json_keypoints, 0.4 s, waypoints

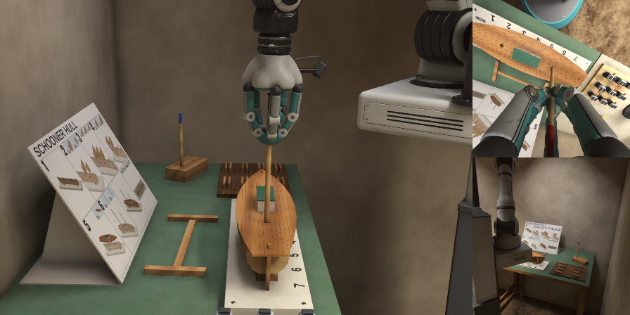R 230 435 274, 3 1 -100, -12 99 1, 4, tips 0 -9 146, 9 -3 147, 6 8 147, -6 8 146, -9 -3 147. Base. Camera -314 1234 517, 59 -76 -28, -79 -61 1
{"arm": {"points": [227.2, 433.9, 393.7, 231.7, 423.5, 273.6, 228.8, 447.2, 273.8], "thumb": [0.0, -9.4, 146.3], "index": [9.4, -2.8, 147.3], "middle": [6.0, 8.2, 147.0], "ring": [-5.9, 8.2, 146.3], "little": [-9.2, -2.8, 147.0]}, "base": [0.0, 0.0, 0.000]}

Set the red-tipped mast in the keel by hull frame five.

{"arm": {"points": [227.2, 433.9, 388.6, 232.2, 420.1, 268.5, 228.4, 450.5, 268.7], "thumb": [0.0, 8.6, 134.5], "index": [-17.7, 6.9, 126.3], "middle": [-9.8, -13.7, 128.1], "ring": [8.8, -11.5, 128.8], "little": [16.7, 4.4, 128.0]}, "base": [-0.2, 0.1, 0.000]}
